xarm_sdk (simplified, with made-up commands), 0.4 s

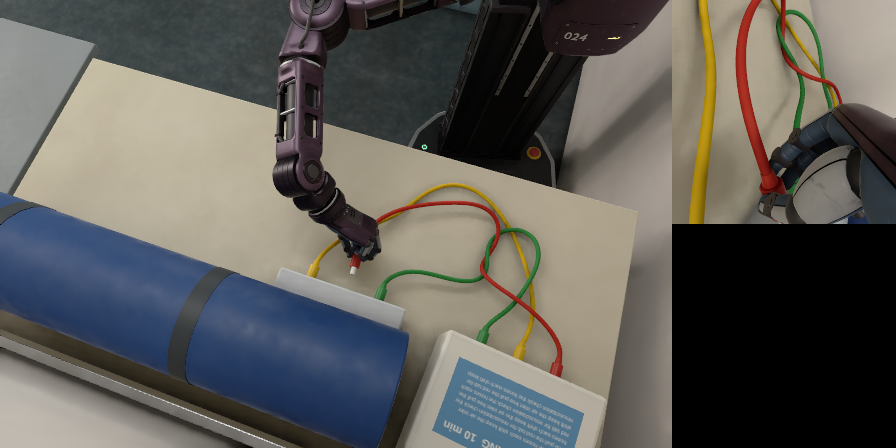R 491 -375 79, 49 -1 -87, 1 100 0, 10, tips 12 27 105, 21 50 106, 5 50 105, -8 36 46, -18 35 42. Base. Camera 699 -355 898, -30 -7 -95, -9 99 -5
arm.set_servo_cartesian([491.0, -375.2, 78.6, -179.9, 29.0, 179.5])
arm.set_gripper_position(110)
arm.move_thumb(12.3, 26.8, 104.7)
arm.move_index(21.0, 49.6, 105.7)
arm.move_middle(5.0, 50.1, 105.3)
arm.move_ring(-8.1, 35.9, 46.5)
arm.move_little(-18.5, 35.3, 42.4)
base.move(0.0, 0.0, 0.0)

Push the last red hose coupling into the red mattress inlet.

arm.set_servo_cartesian([514.6, -386.3, 60.8, -180.2, 28.8, 176.8])
arm.set_gripper_position(0)
arm.move_thumb(14.6, 44.8, 98.6)
arm.move_index(18.8, 40.2, 102.4)
arm.move_middle(4.4, 42.0, 101.8)
arm.move_ring(-8.2, 35.6, 46.6)
arm.move_little(-18.0, 34.5, 42.9)
